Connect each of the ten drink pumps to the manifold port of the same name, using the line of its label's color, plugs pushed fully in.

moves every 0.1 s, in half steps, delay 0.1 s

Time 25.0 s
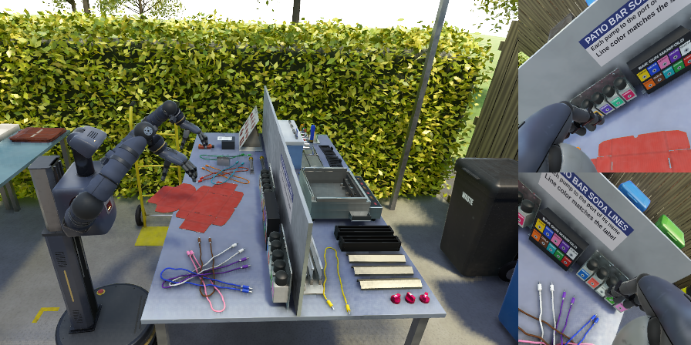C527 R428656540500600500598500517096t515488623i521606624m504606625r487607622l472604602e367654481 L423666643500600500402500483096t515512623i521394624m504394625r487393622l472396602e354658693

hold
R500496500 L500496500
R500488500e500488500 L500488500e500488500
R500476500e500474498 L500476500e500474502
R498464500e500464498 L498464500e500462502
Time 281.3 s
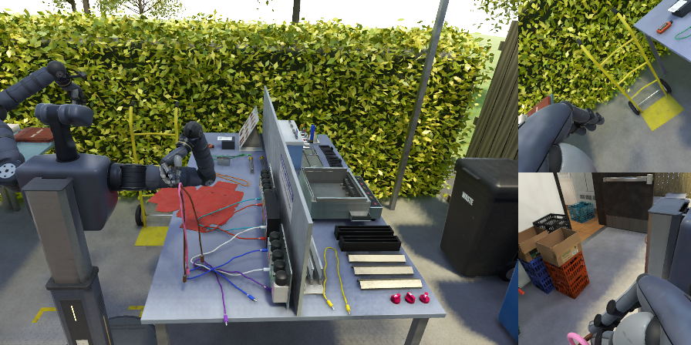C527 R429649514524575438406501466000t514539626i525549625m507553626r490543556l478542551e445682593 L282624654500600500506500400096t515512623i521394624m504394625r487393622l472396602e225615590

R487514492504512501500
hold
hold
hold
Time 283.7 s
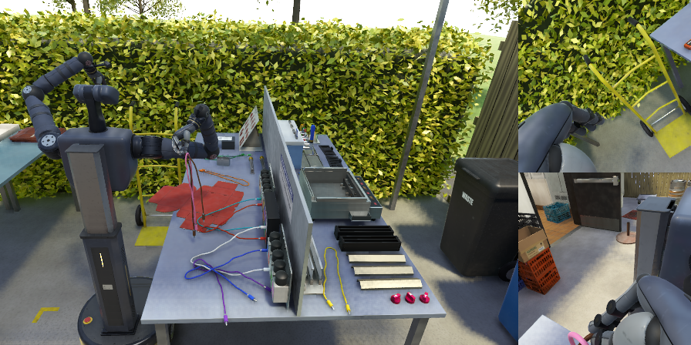C527 R422652590518576438404501473000t514539626i525549625m507553626r490543556l478542551e441683669 L277624731500600500506500400096t515512623i521394624m504394625r487393622l472396602e220615667

hold
hold
hold
hold
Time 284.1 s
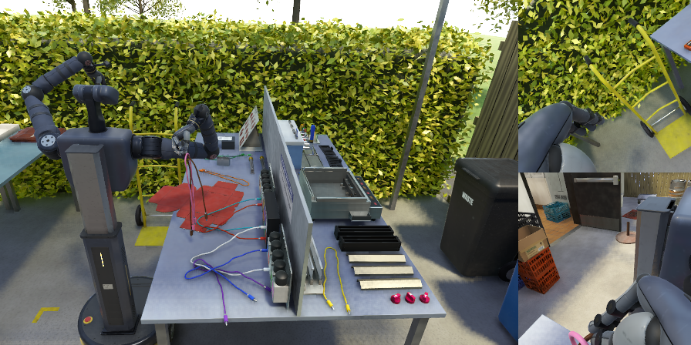C527 R422652589518576438404501473000t514539626i525549625m507553626r490543556l478542551e441683670 L278624730500600500506500400096t515512623i521394624m504394625r487393622l472396602e220615668

hold
hold
hold
hold
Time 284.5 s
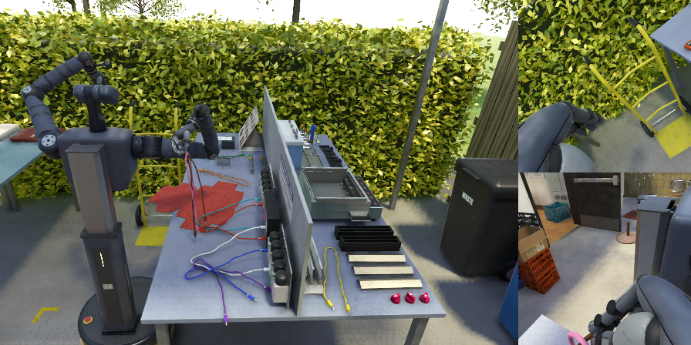C527 R422652589518576438404501473000t514539626i525549625m507553626r490543556l478542551e441683670 L277624731500600500506500400096t515512623i521394624m504394625r487393622l472396602e220615668

R499518494506502501500
R498538489510502502500
R496544485511502504500
R497544483513502504500
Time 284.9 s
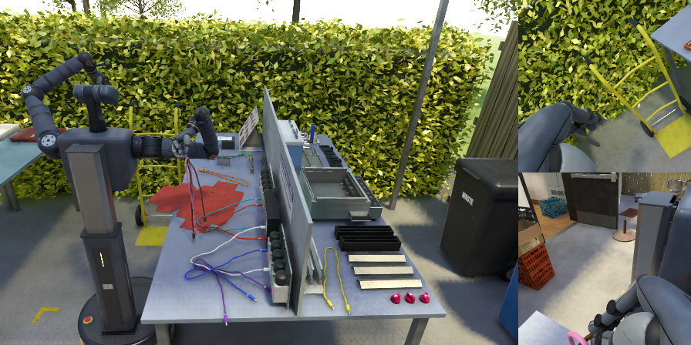C527 R422656588517579441404501474000t514539626i525549625m507553626r490543556l478542551e440684670 L277624731500600500506500400096t515512623i521394624m504394625r487393622l472396602e220615668

R498544479513500504500
R496544477515498505500
R497540473517496505500
R495536469517494505500
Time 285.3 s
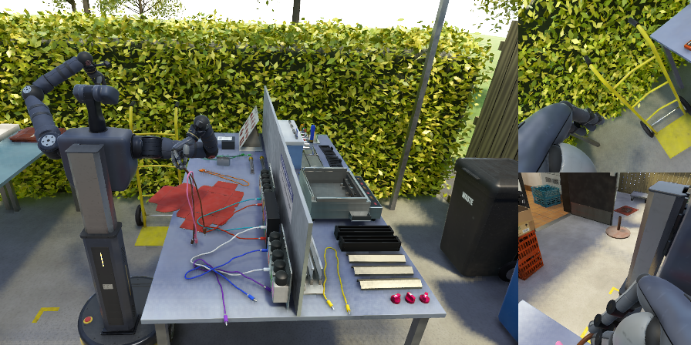C527 R421666584513585450404500474000t514539626i525549625m507553626r490543556l478542551e439683672 L277624731500600500506500400096t515512623i521394624m504394625r487393622l472396602e220615668

R494534462519490507500
R493530458521486508500
R493526456521484508500
R494526454521482508500
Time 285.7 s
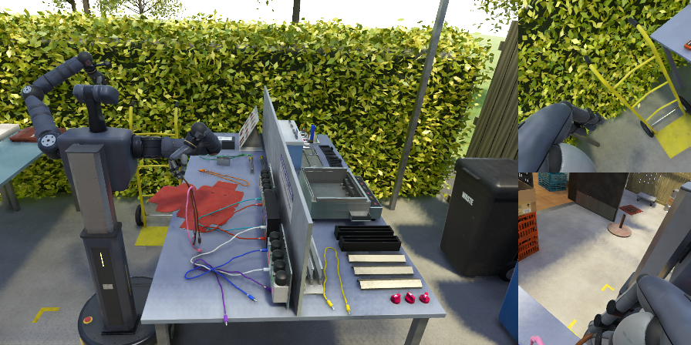C527 R420675575511594466406499465000t514539626i525549625m507553626r490543556l478542551e443676668 L277624731500600500506500400096t515512623i521394624m504394625r487393622l472396602e220615668

R494524452521484508500
R496524453521486508500
R498524453519486507500
R498524455517486509500
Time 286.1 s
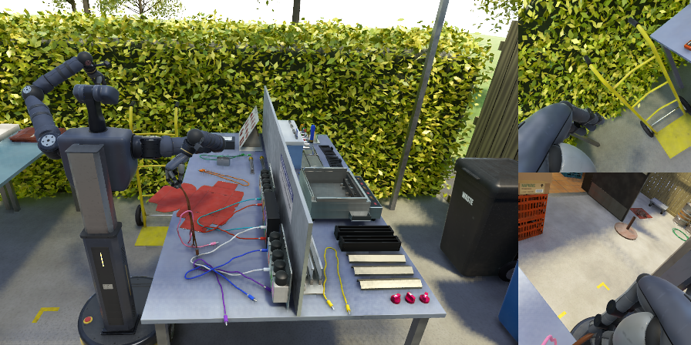C527 R419680567509598482411500455000t514539626i525549625m507553626r490543556l478542551e451668658 L277624731500600500506500400096t515512623i521394624m504394625r487393622l472396602e220615668

R498522455515488509500
R498522453513492506500
R498522455513492506500
R499520459511492506500
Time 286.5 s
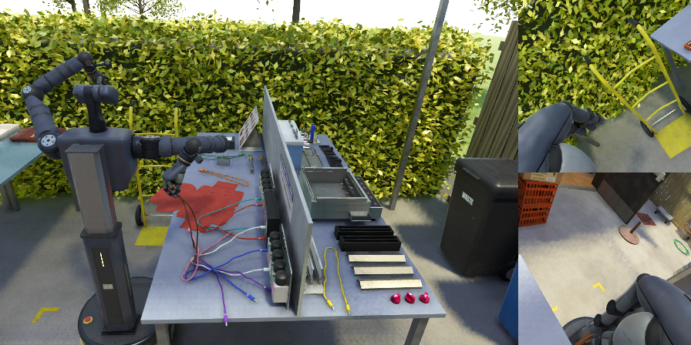C527 R418686556503600496415500447000t514539626i525549625m507553626r490543556l478542551e455663647 L277624731500600500506500400096t515512623i521394624m504394625r487393622l472396602e220615668

R500512476505496505500
hold
R500500502
hold
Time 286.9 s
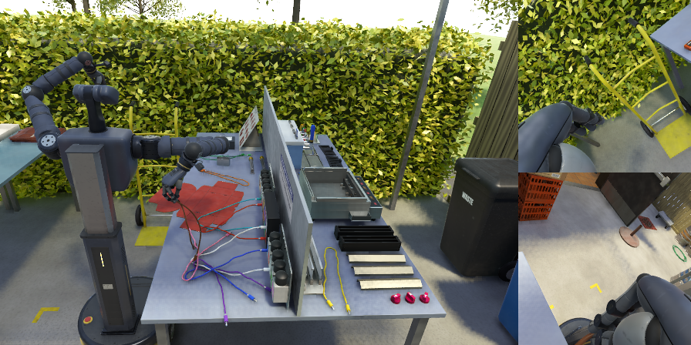C527 R418689551500600500417500444000t514539626i525549625m507553626r490543556l478542551e457662641 L277624731500600500506500400096t515512623i521394624m504394625r487393622l472396602e220615668

hold
hold
R507474505496500497500
R514448513491498494500
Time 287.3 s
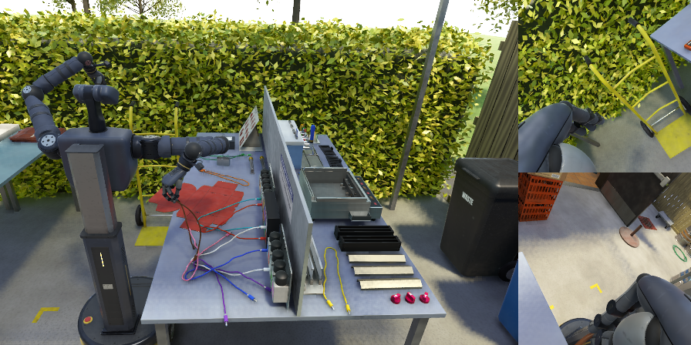C527 R418688552500600500417500445000t514539626i525549625m507553626r490543556l478542551e457662641 L277624731500600500506500400096t515512623i521394624m504394625r487393622l472396602e220615668

R517432517489498492500
R519426518488498490500
R521422518486496489500
R525424521486496489500
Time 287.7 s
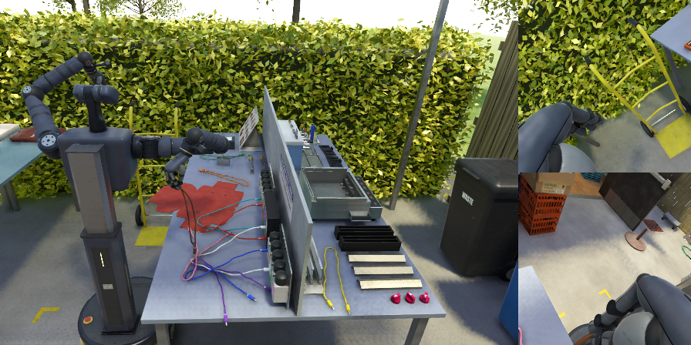C527 R423673555507599490418500443000t514539626i525549625m507553626r490543556l478542551e457663642 L277624731500600500506500400096t515512623i521394624m504394625r487393622l472396602e220615668

R530432528484494487500
R534440536480492484500
R539448545477490482500
R542458552477490480500
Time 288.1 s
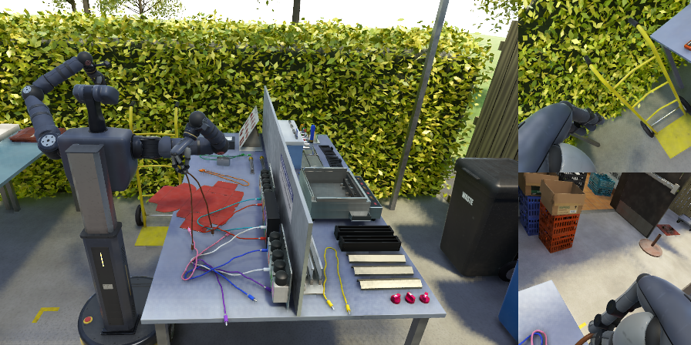C527 R430658561518596477421500439000t514539626i525549625m507553626r490543556l478542551e456664645 L277624731500600500506500400096t515512623i521394624m504394625r487393622l472396602e220615668

R544466552477490478500
R546468551476488477500e481536541
R548470551475488479500
R550474553479488480500
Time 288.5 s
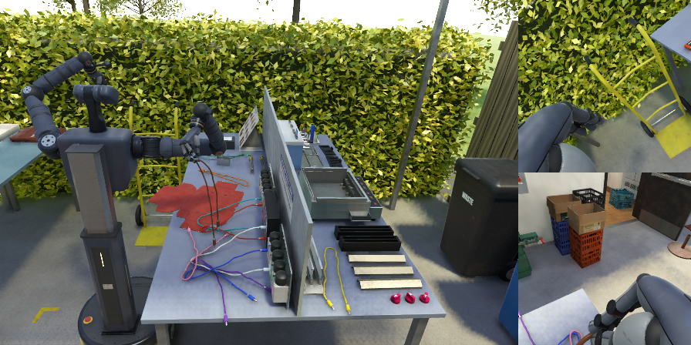C527 R439650571534587464426501433000t514539626i525549625m507553626r490543556l478542551e452671655 L277624731500600500506500400096t515512623i521394624m504394625r487393622l472396602e220615668

R554480552483486483500
R558486551486484485500
R563492547490482488500
R561498545493482493500
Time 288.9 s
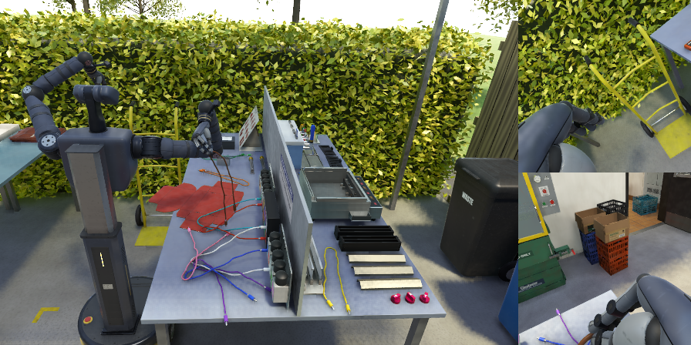C527 R454645584550575457435500424000t514539626i525549625m507553626r490543556l478542551e446678664 L277624731500600500506500400096t515512623i521394624m504394625r487393622l472396602e220615668

R556500540495484493500
R547500533497486493500
R527500519
R507500505
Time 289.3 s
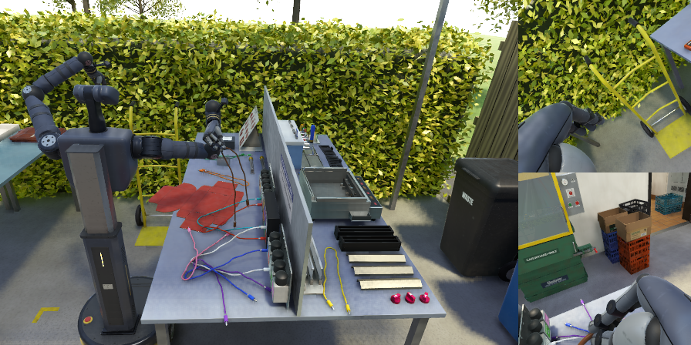C527 R465645592558571460443500418000t514539626i525549625m507553626r490543556l478542551e442683669 L278624731500600500506500400096t515512623i521394624m504394625r487393622l472396602e220615668

hold
hold
hold
B504500500
